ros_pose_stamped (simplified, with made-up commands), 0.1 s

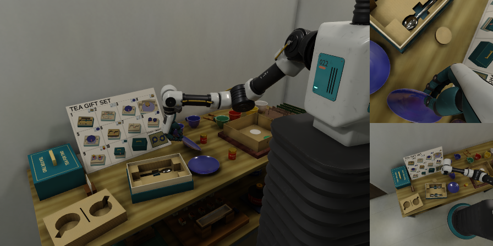R 361 -510 85, -60 -10 -79, 78 12 -61, 0, tips 15 40 124, 24 53 125, 6 53 123, -10 42 56, -22 42 51. Base. Camera 578 535 673, -20 -88 -43, -97 24 -3
pose: {position: {x: 0.3608, y: -0.5104, z: 0.0847}, orientation: {x: -0.614, y: -0.720, z: 0.247, w: 0.206}}
gripper: {position: 0.0000}
thumb: {thumb_x: 0.0147, thumb_y: 0.0404, thumb_z: 0.1240}
index: {index_x: 0.0237, index_y: 0.0528, index_z: 0.1248}
middle: {middle_x: 0.0058, middle_y: 0.0532, middle_z: 0.1235}
ring: {ring_x: -0.0101, ring_y: 0.0421, ring_z: 0.0562}
little: {little_x: -0.0218, little_y: 0.0416, little_z: 0.0509}
base: {forward: 0.0000, left: 0.0000, turn_left: 0.000}

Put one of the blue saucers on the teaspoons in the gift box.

pose: {position: {x: 0.3729, y: -0.5163, z: 0.1362}, orientation: {x: -0.619, y: -0.714, z: 0.247, w: 0.212}}
thumb: {thumb_x: 0.0178, thumb_y: 0.0624, thumb_z: 0.1147}
index: {index_x: 0.0217, index_y: 0.0439, index_z: 0.1204}
middle: {middle_x: 0.0058, middle_y: 0.0456, middle_z: 0.1207}
ring: {ring_x: -0.0103, ring_y: 0.0427, ring_z: 0.0556}
little: {little_x: -0.0211, little_y: 0.0408, little_z: 0.0514}
base: {forward: -0.0001, left: 0.0000, turn_left: 0.000}
